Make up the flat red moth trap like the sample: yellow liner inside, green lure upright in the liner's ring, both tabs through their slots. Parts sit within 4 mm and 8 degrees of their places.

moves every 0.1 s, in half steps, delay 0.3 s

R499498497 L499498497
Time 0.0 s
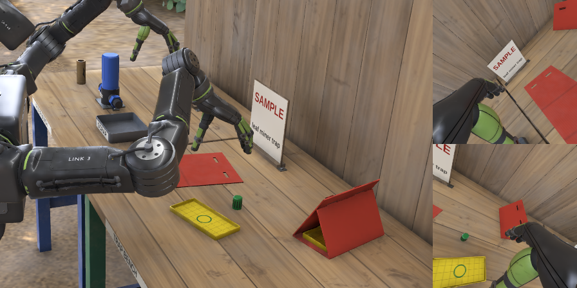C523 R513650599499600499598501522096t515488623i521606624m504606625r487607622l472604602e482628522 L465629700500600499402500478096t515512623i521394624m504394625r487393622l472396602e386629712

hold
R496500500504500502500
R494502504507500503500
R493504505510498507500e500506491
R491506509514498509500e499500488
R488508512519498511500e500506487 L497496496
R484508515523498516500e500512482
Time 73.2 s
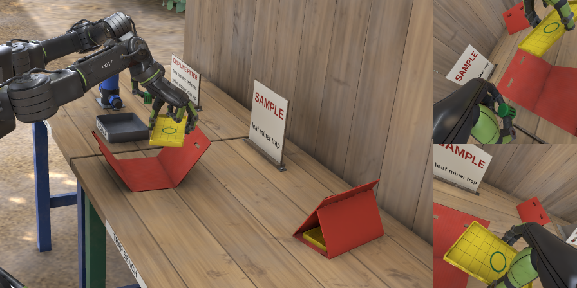C523 R481658643500600501600500499078t515492624i524585625m507586625r490543556l478542551e412621579 L461659699500600500403500524010t519471607i518437608m506455563r490457556l478458551e404636766

B464537479
B470530482
R501500494500500500500 Lt498496498i501508497 B477523487
B485515492
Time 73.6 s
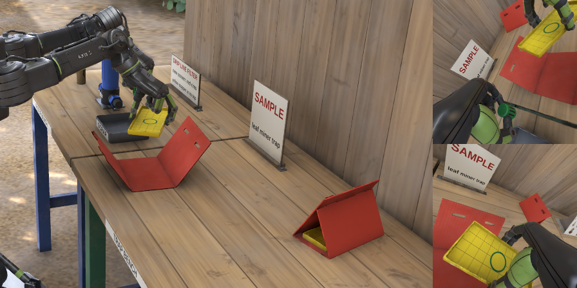C523 R468658657500600501600500492078t515492624i524585625m506585625r490543556l478542551e394621598 L452659714500600500405500531010t519471607i518437608m506455563r490457556l478458551e400636784

B493506496
hold
hold
hold
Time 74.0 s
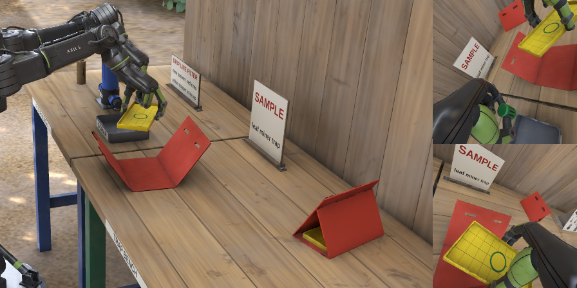C523 R462658663501600500599500488078t515492624i524585625m506585625r490543556l478542551e385621608 L448659721500600500406500534010t518471607i518437608m506455563r490457556l478458551e399636795

R497496505
hold
hold
hold
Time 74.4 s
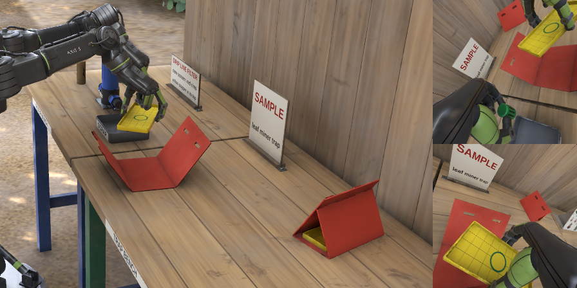C523 R463658662500600501599500488078t515492624i524585625m506585625r490543556l478542551e384621609 L449659719500600500406500534010t518471607i518437608m506455563r490457556l478458551e399636795

hold
R500514500500492500500 L499510493
R501534503500484500500 L500526487
R504556502500476500500 L501542480
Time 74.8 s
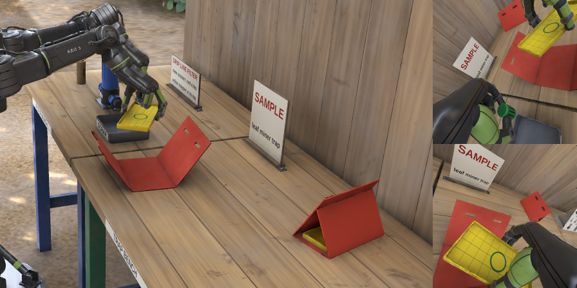C523 R462658662500600501599500488078t515492624i524585625m506585625r490543556l478542551e384621609 L449659720500600500406500534010t517471607i518437608m506455563r490457556l478458551e398636795

R506568501500470500500 L503550475
R508576502500466500500 L503556470
R507578503501466498500 L501558470
R507578503501466498500e500550491 L502558472
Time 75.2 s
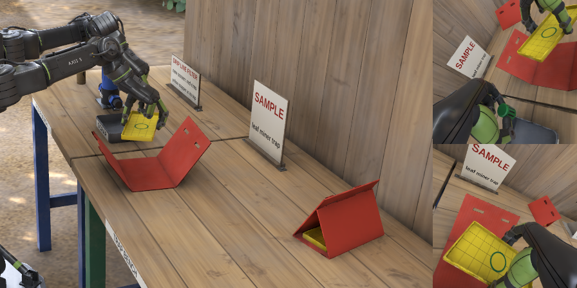C523 R463665663500600501600500499078t515492624i524585625m506585625r490543556l478542551e385626607 L449665718500600500406500534010t517471607i518437608m506455563r490457556l478458551e399637794

R505574503500468500500e503542499 L501552474
R502562501500478500500 L501540479
R500546500500488500500 L501528485
R498524499 L500514491
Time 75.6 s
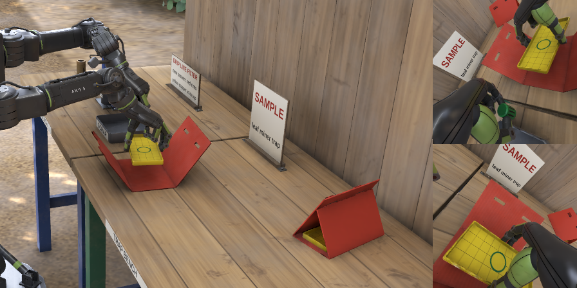C523 R465684664500600501596500528078t515492624i524585625m506585625r490543556l478542551e385637604 L451679711500600500406500534010t517471607i518437608m506455563r490457556l478458551e403640792

hold
R497496501501500498500
R498496499
hold
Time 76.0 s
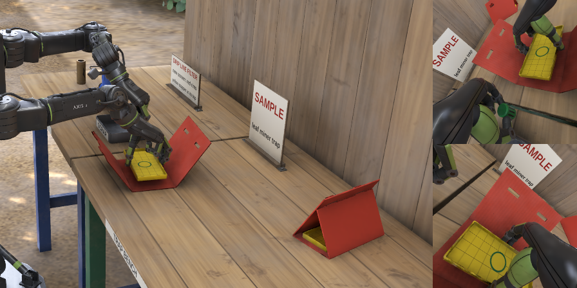C523 R466693664499600501594500535078t515492624i524585625m506585625r490543556l478542551e385643604 L451685708500600500406500534010t517471607i518437608m506455563r490457556l478458551e405643790

R498500499
R499510502498500499500
R499522506496498498500
R499526506
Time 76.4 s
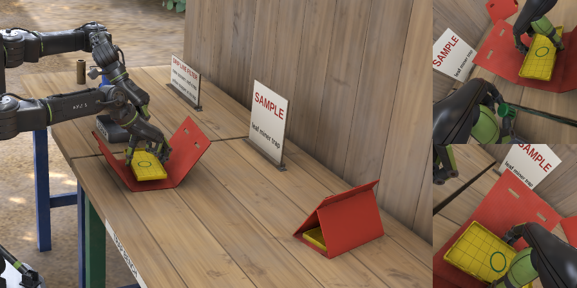C523 R466693664500600501593500535078t515492624i524585625m506585625r490543556l478542551e385644604 L451685708500600500406500534010t517471607i518437608m506455563r490457556l478458551e405643790

R499522502498500499500
R499510497t500510502
hold
hold
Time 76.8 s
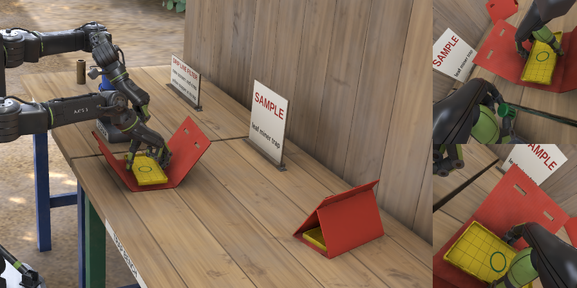C523 R466698665500600499593500536078t515492624i524585625m506585625r490543556l478542551e385646606 L451685708500600500406500534010t517471607i518437608m506455563r490457556l478458551e405643790

hold
Rt499504501i500498500m500499500
Rt499497499i500506499m500505500
Rt498499500i500506500
Rt499500500i500506499m501506500
Rt499498499i499502500m500505500
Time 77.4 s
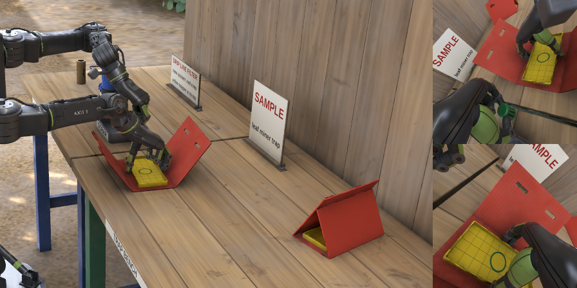C523 R466699665501600499593500536078t515492624i524585625m506585625r490543556l478542551e386646606 L451685708500600500406500534010t517471607i518437608m506455563r490457556l478458551e405643790

Rt500496499i498501500m498503500
Ri498499501
Rm498500500
Rt500501500i499500500
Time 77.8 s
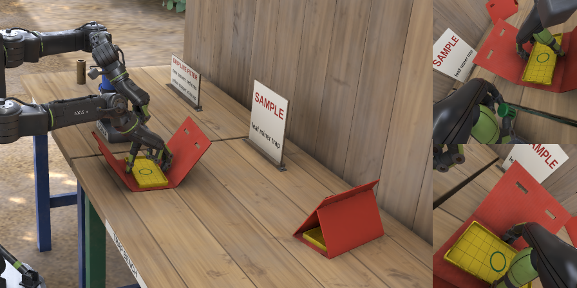C523 R466699665501600499593500536087t514490624i523592625m507592625r490543556l478542551e386646606 L451685708500600500406500534010t517471607i518437608m506455563r490457556l478458551e405643790

Rt500501500i500502500
Ri500502500
hold
Rt500501501
R497494501
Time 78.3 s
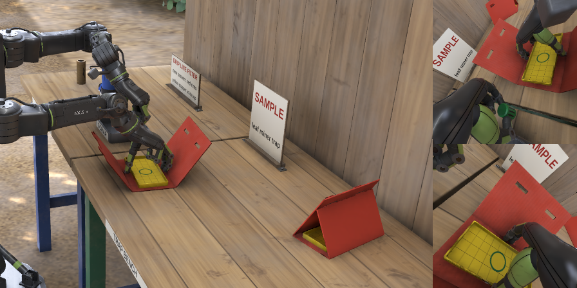C523 R466699665501600499593500536090t514488623i521593625m504593625r490543556l478542551e386646606 L451685708500600500406500534010t517471607i518437608m506455563r490457556l478458551e405643790

R497478501
R496454498501498498500t500499500
R495428497
R491410496501496498500e498454490 Le500502500
R478402494502494496500e491446478
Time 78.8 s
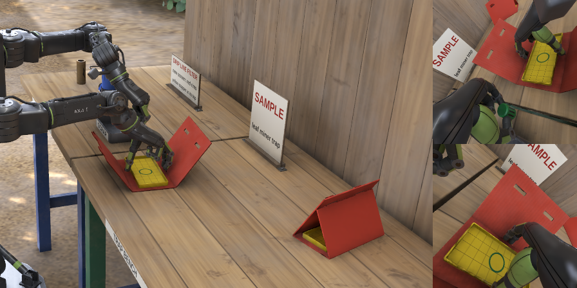C523 R466697665501600499593500536090t514489623i521593625m504593625r490543556l478542551e386646606 L451685708500600500406500534010t517471607i518437608m506455563r490457556l478458551e405643790

R465404485502494496500
R447414477504492497500
R432426470504490495500 L497498496
R419448465505490494500 L502500481
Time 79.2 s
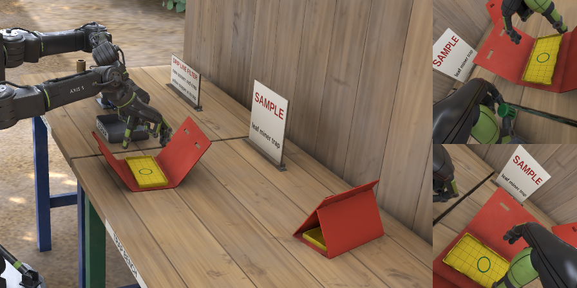C523 R464677664503600500592497539091t513487623i521593625m504593625r490543556l478542551e385637602 L451685708500600500406500534010t517471607i518437608m506455563r490457556l478458551e405643790

R408470460504490495500 L509502462e531500468
R405488458503488495500 L519504438e548502447
R403498458503488495500 L527506422e556502434
R405510458504490495500e430516429 L527510413e555508422
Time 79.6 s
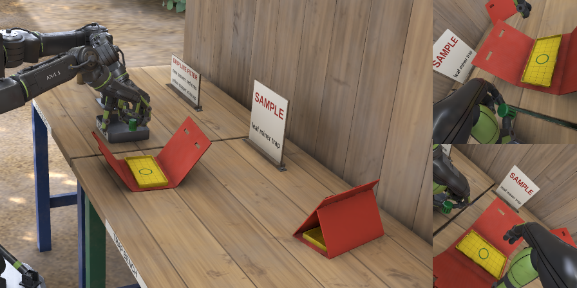C523 R449664658507600503589492545091t513487623i521593625m504593625r490543556l478542551e377631588 L452685706500600500406500534010t517471607i518437608m506455563r490457556l478458551e406643789

R406522461504490497500 L527508411501498498500t499496498i502509495
R418538467504490495500 L529506407
R433560472504490497500 L528510409
R456576481503492499500 L528510414
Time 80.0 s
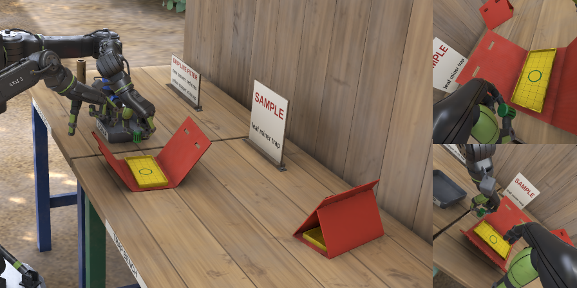C523 R431664650511599506585488551091t513487623i521593625m504593625r490543556l478542551e363633571 L457687691499600500406499534010t517471607i518437608m506455563r490457556l478458551e418644775

R474580490501494498500 L524514423
R488568497 L515522450
R496548500501498498500 L506528478
R497526501 L502518496
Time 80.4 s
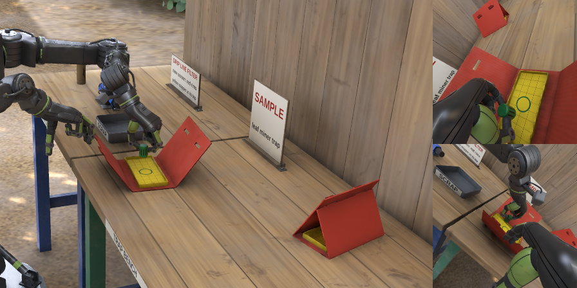C523 R417678643513599509581484557091t513487623i521593625m504593625r490543556l478542551e350641561 L464690670500600501406499533010t517471607i518437608m506455563r490457556l478458550e427646756

hold
L497498501498500499500
hold
hold
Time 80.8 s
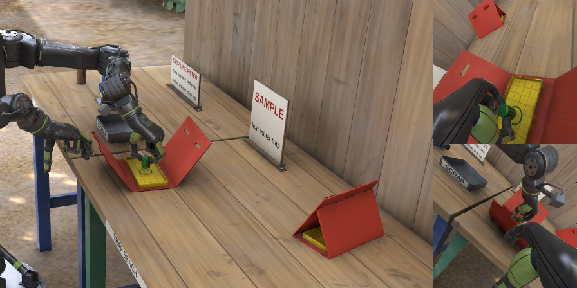C523 R416687643514598510580482558091t513487623i521593625m504593625r490543556l478542551e347648560 L466694665500600501406500533010t517471607i518437608m506455563r490457556l478458551e428649749

hold
R499498502
R501498503 L499498502
hold
L499498502
hold
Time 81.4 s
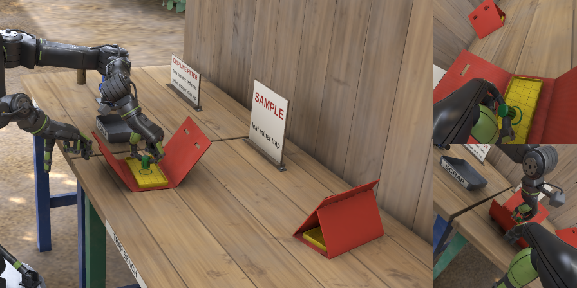C523 R416687643514598510580482558091t513487623i521593625m504593625r490543556l478542551e348648560 L466694665500600500406500533010t517471607i518437608m506455563r490457556l478458551e428649749

hold
Rt502506502i502507500m502507500r500497510l501497508 L497506501e501496498
L497516501
Rr500499508 L497518501
Rr500500502 L499514502
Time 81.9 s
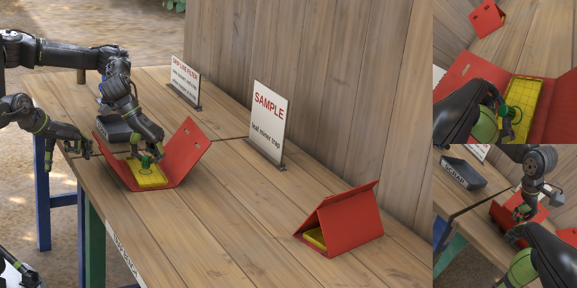C523 R416687643514598510580482558091t513487623i521593625m504593625r490543556l478542551e348648560 L466695665500600500406500533010t517471607i518437608m506455563r490457556l478458551e428649749

Rt500501500r500500501 L499506502
hold
L497500501
hold
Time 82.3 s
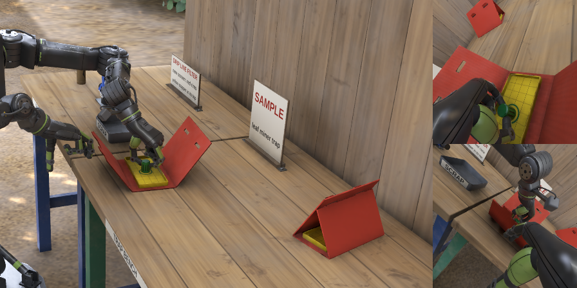C523 R416687643514598510580482558092t515493625i523600625m506600625r490540566l479539559e348648560 L466698665500600500406500533010t517471607i518437608m506455563r490457556l478458551e428650749

Lt500497498i501506497
Lt500499499i500502499
Lt500501500i500499500
Lt500504501i500497500
Lt499506500i499495500
Lt498510500i498489500m500501505r500502504l501502504
Lt499507500i499491500m500502507r500501504l500501503
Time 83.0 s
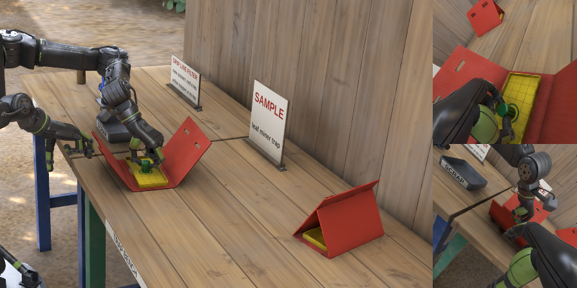C523 R416687643514598510580482558092t515494624i523600625m506600625r490540566l479539559e348648560 L466698665500600500406500533011t517471607i518436608m506455563r490457556l478458550e428650749

Lt500503500i499495500m500502507r500502507l501502505
L498492499m500500506r500500504l500501503
L498474499t501499499m500500505r500500504
L500452500502500501500r500500502l500500502
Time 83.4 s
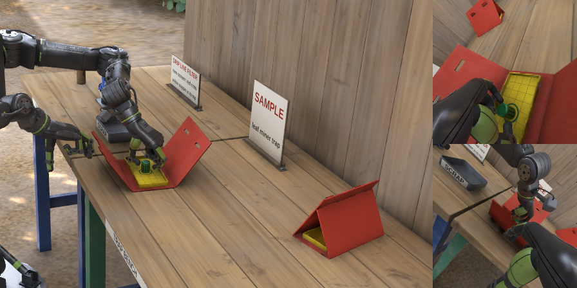C523 R416687643514598510580482558092t515494624i523600625m506600625r490540566l479539559e348648560 L466699665500600500406500533025t516481607i516426608m506456567r490458559l478460553e428650749

L509428504501500503500r500500502
L520410510500502504500r500500502l501500502
L537408520502502505500
Re500502500 L555418529504502506500r500501501l501500501e503454495
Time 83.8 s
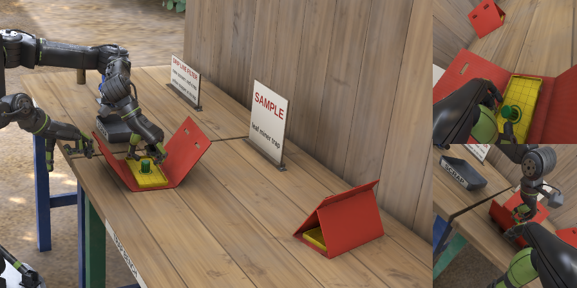C523 R416687643514598510580482558092t515494624i523600625m506600625r490540566l479539559e348648560 L466694665500600500406500533025t517481606i516425608m506457574r490459564l478461557e428648749

Re502492501 L572434535505502509500l500500501
L583448540505502509500
L587458544505502509500
L587464544505502509500
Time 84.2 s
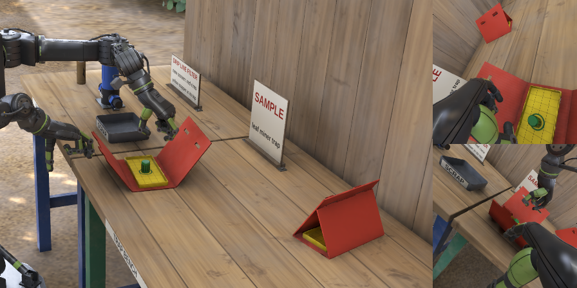C523 R416687643514598510580482558092t515494624i523600625m506600625r490540566l479539559e348648560 L474676669496600502406495534024t517480606i516425608m506457574r490459566l479461559e429639749

L585478541503502508500
L573498537503500508500
R503498504 L536526522503500504500
R506498505 L498546504
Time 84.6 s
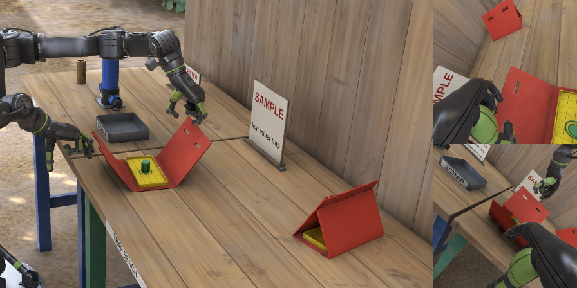C523 R416687643514598510580483558092t515494624i523600625m506600625r490540566l479539559e348647560 L492666678488599505408487536024t517480606i516425608m506457574r490460566l478461559e430634743

R510496507 L478546494501500498500
R510496507500502500500 L475532492
R505496504 L483516494
hold
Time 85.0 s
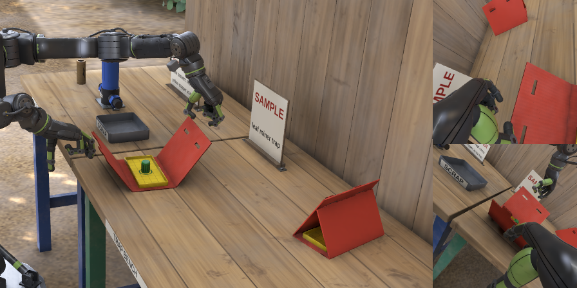C523 R417687644514598510580482558092t515494624i523600625m506600625r490540566l479539559e349647561 L501671683484598507408483536024t517480606i516425608m506457574r490460566l478461559e430635738

hold
hold
hold
R504494502 L488496497
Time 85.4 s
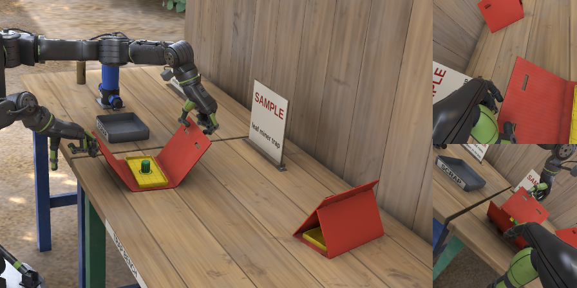C523 R419686645514598510580483557092t515494624i523600625m506600625r490540566l479539559e350647562 L498675682484599507408483536024t517480606i516425608m506457574r490460566l478461559e430638741

R509488504 L480492495
R514484507 L477488493
R520482510 L473482491e497488510
R526480510 L466480488
R528480511500500500500 L460478487
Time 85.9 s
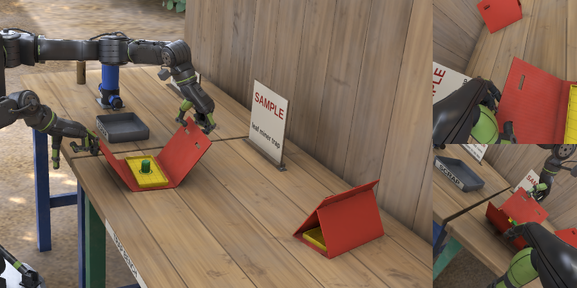C523 R420685645514598510580483557092t515494624i523600625m506600625r490540566l479539559e351647562 L496675681484599507408483536024t517480606i516425608m506457574r490460566l478461559e430638742

R530482512 L454480485i500501499
R534482512 L452480484
R538486514 L451484483
R539490516 L449488482
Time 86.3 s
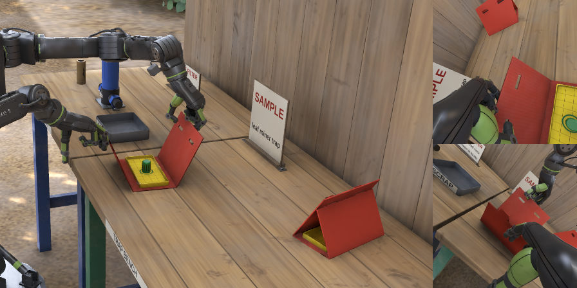C523 R426682648514599510580483557092t515494624i523600625m506600625r490540566l479539559e356645565 L488671678484599507408483536024t517480606i516425608m506457574r490460566l478461559e430636744

R539494516 L451492483
R541498516 L455496483
R541504516 L459500484
R538508514 L462502486
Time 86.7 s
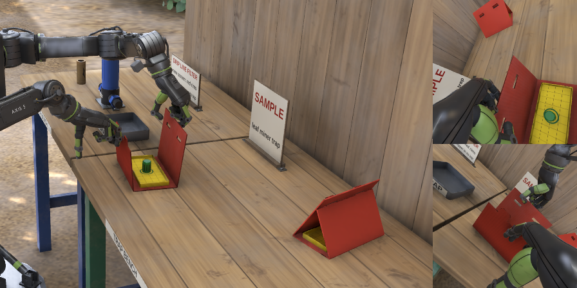C523 R435679651514599510580483557091t515494624i523600625m506599625r490540566l479539559e362643570 L478668674485599507408483536024t517480606i516426607m506457574r490460566l478461559e429635746

R534510512 L469502490i500501500
R528512511 L475502492
R522512509500500500500 L481502493i500501500
R517512506m500501500 L485502495
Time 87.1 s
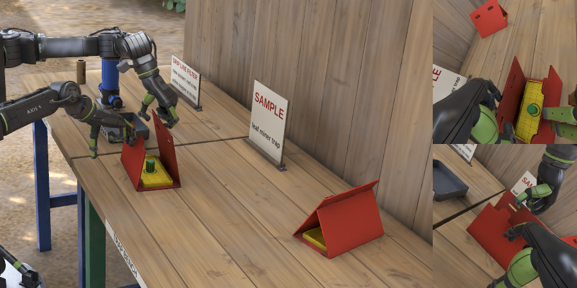C523 R444681654514599510580483557091t515494624i523600625m506599625r490540566l479539559e368644576 L470669671484599507408483536024t517480606i516425607m506457574r490460566l478461559e429635747

R511508505 L489500495
R505506503
R502502501m499502500 L496498498i500502500
hold
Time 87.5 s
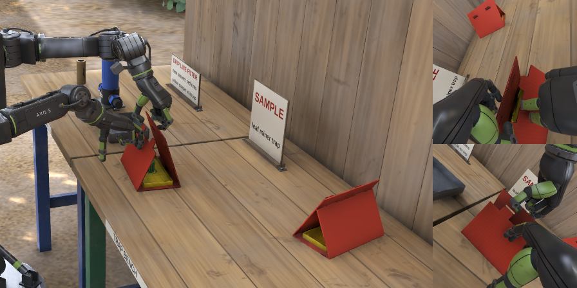C523 R448683656514599510580483557091t515494624i523600625m507599625r490540566l479539559e372646580 L467670670484599507408483536024t517480606i516425608m506457574r490460566l478461559e429636747

hold
hold
hold
Rm500502500 L496498498
hold
